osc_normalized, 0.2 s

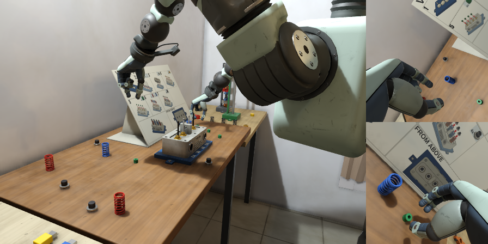R 668 -229 48, 0 -1 -100, 95 30 0, 26, tips 13 19 104, 20 58 105, 5 58 105, -8 34 56. L 510 198 217, -1 0 -100, -98 -22 1, 13, tips 12 -21 104, 13 -57 106, 5 -36 62, -8 -33 55. Base. Camera -137 584 350, 72 -64 -27, -66 -75 3

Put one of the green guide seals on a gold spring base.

[0.006, 0.003, -0.108, 0.000, 0.000, 0.000, 0.42, 0.000, -0.004, 0.007, 0.000, -0.012, 0.000, 0.000, -0.008, -0.001, 0.000, 0.000, -0.008, 0.000, 0.000, 0.000, 0.000, 0.000, 0.000, 0.68, 0.000, 0.000, 0.000, 0.000, 0.000, 0.000, 0.000, 0.000, 0.000, 0.000, 0.000, 0.000, 0.000, 0.000, 0.000]
